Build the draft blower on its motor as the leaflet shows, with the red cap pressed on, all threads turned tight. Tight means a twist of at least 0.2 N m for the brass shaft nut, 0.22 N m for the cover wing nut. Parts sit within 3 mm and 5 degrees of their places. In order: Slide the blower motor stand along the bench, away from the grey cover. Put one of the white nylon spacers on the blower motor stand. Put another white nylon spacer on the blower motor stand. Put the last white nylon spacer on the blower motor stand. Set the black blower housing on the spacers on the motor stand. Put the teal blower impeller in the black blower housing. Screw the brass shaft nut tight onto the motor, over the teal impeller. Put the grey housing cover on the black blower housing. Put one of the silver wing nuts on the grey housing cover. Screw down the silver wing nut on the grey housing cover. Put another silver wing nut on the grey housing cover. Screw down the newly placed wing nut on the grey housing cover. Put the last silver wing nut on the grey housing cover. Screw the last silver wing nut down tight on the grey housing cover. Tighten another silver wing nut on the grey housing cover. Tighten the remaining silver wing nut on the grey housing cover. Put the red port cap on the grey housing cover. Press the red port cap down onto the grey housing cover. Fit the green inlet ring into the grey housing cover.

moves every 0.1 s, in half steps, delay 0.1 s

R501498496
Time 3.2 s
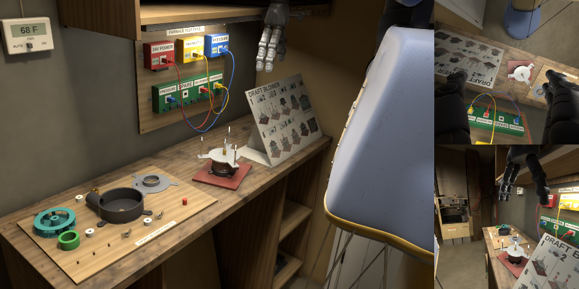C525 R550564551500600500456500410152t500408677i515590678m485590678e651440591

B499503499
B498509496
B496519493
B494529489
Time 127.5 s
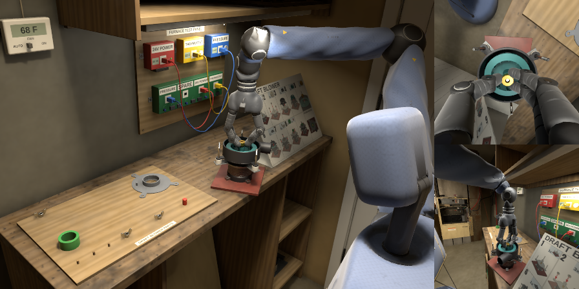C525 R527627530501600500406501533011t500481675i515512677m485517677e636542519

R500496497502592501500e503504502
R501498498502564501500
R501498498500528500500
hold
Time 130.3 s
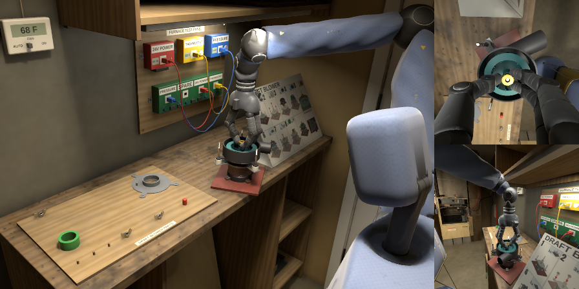C525 R526628530501600500579499439015t500479676i515515677m485519677e635528504

R499496494500406500500i500493498e499506504
R499498494502406501500e501504506
R499496494502406501500e502502504
R499496494500404500500e501504506
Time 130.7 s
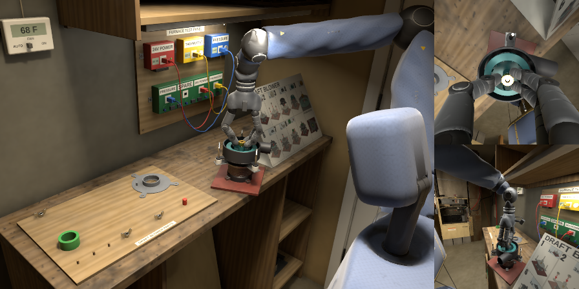C525 R526628530500600500600500505015t500479675i515514677m485519677e635528504

R500498493500404500500t500501500
R500498493500406500500e502504504
R500496493500404500500i500495498e504506508
R502498494500406500500e503506507
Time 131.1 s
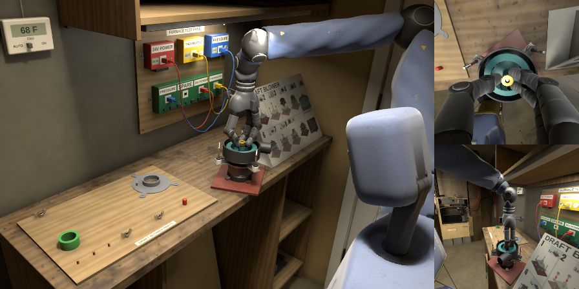C525 R526627530500600500572500569014t500479675i515513677m485519677e635528504

R502498494500408500500i500496498e504504505
R502496494500428500500
R502496497500464500500
hold
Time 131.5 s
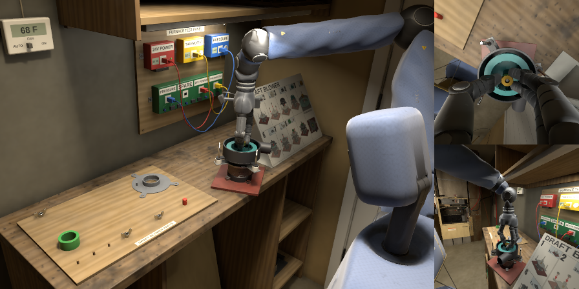C525 R526627530500600500517500599014t500479676i515513676m485519677e635528504

Ri500497499
hold
R501498496500508500500t500498501i500503501m500497501e502516518
R501498496500518500500i500504502e502524528
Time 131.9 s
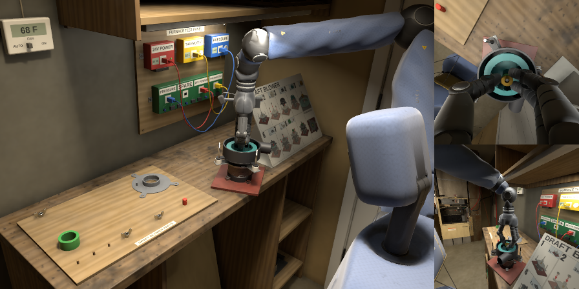C525 R527627530500600500513500599014t500479676i515513676m485519677e636528504

R501498498500542500500m500502501
R500496497500572500500t500503499i500498500m500499499
R500498497500592500500t500508497i500494498m500496498e499518522
R498498496500598500500t500511496i500491497m500493497
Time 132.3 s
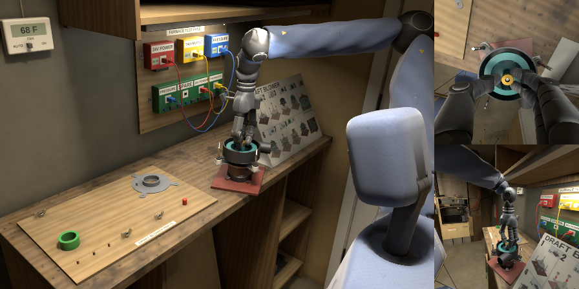C525 R527627530500600500550500586016t500479676i515516678m485518678e636532509

R500496497500600500500
R500496497500600500500t500509497i500492497m500493497e498516520
R501498498498600499500
R500496497500598500500m500493498e497516518
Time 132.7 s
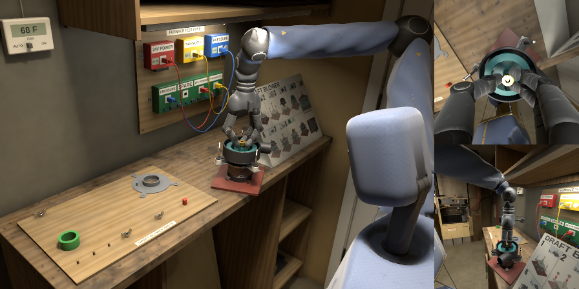C525 R526628530500600500596500529011t500481675i515514677m485517677e636535513

R500496497500598500500
R500496497500598500500e497516515
R501498498498598499500
R500496497500600497500e498514516
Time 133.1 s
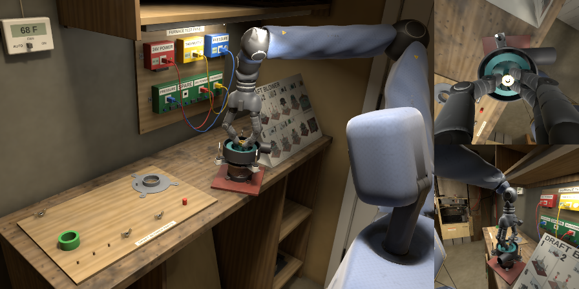C525 R526628530500600500590500457011t500481675i515514677m485517677e636538516

R500496497501598498500
R501498496500600500500e501514516
R501498496500598500500
R501496496500596500500e500510510
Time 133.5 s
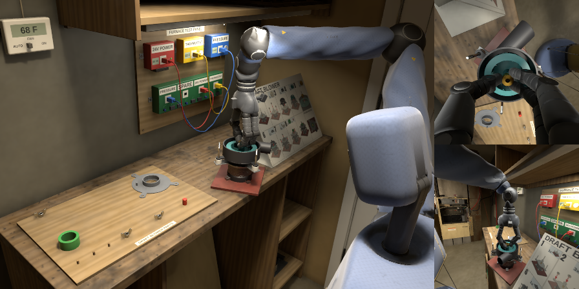C525 R527628531500600500537500407011t500481675i515514677m485517677e636541519

R500498497500594500500e500506503
R500496497500594500500e502504501
R500496497500596500500e500504503
R500498497500596500500e502504504
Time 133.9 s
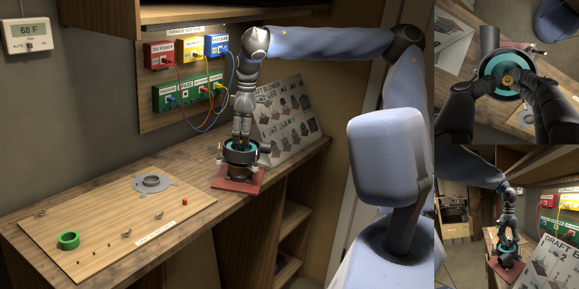C525 R527628530500600500468500405011t500481675i515513677m485516677e636542519

R500496497500594500500e502504504
R500496497500594500500e502504504
R500498497500596500500e502504504
R500496497500596500500e500504503
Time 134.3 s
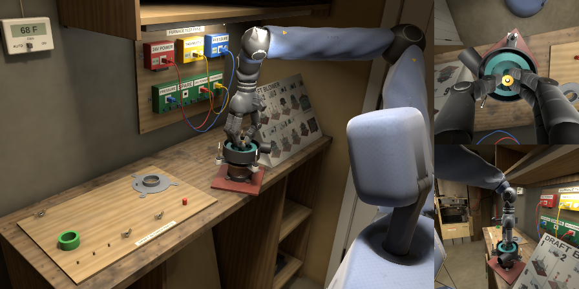C525 R527628530500600500414500449011t500481675i515513677m485516677e636542519

R500496497500594500500e500504503
R500498497500594500500e502504504
R500496497500596500500e502504504
R500496497500596500500e499504504
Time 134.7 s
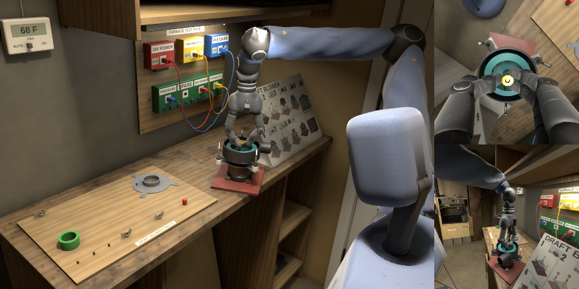C525 R527628530500600500401500517011t500481675i515513677m485516677e636542519

R500498497500594500500e499504504
R500498497500592500500e500504503
R500496497500578500500
R500496497500542500500
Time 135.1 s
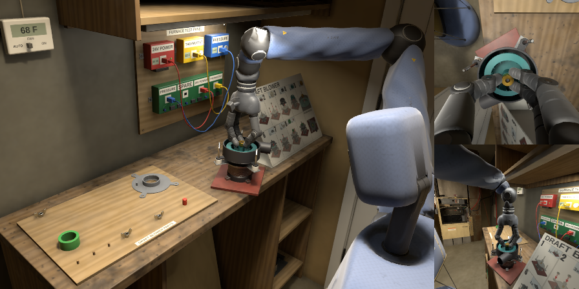C525 R527628529500600499435501576011t500481675i515513677m485517677e636542519

hold
hold
R501496498502488501500t500507497i500495498m500494498
R501496498502472501500t500503499i500498499m500497499e501494496
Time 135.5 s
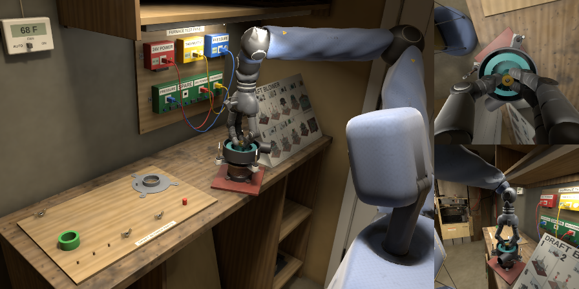C525 R527628529500600499443501582011t500481675i515513677m485516677e636543520

R501496498500444500500t500499500i500501500m500501500
R501496498500418500500t500498500i500502500m500502500e500490490
R501496498500408500500t500497500i500503500m500503500
R501496498502406501500m500503500
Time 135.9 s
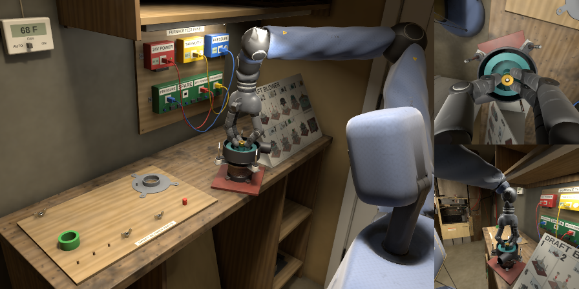C525 R527628530500600499412500547016t500478676i515516678m485518677e637541518

R501496498502406501500e501490491
R501498498500406500500t500501500i500501500
R500496497500406500500i500503500m500501500e498488486
R500498500500404500500t500501500i500504500
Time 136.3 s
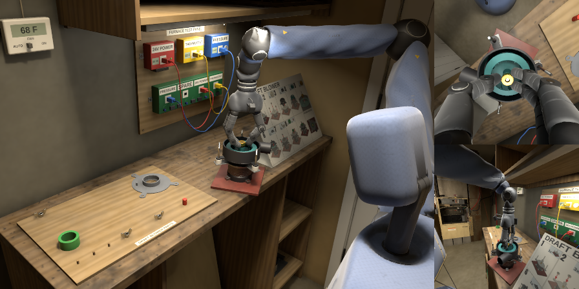C525 R527628530500600499402500479019t500478676i515518678m485520677e637538516

R500496500502402501500t500499500m500501500e499488487
R498496499502400501500
R500496497502400501500m500501500e498486486
R497498498500402500500
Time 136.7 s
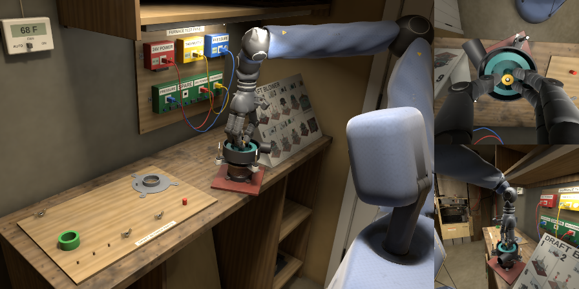C525 R527627530500600500442500419021t500477676i515522678m485521677e637535512

R500498497500402500500t500499501e496486485
R500498497500402500500m500501501
R500496497502402501500e499486484
R498496496502400501500i500501500
